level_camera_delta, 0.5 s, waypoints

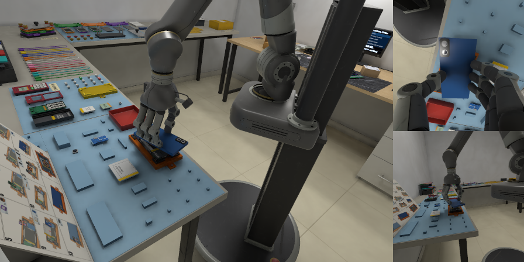R -71 442 624, -1 100 -2, -56 -2 -83, 52, tips 0 -40 175, 30 35 178, 0 35 178, -30 35 178. Base. Camera 534, 6 56 83, 99 -10 0

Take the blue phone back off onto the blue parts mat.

R554499431500413500485t500526492i500483496m500483496r500483496 B500500500
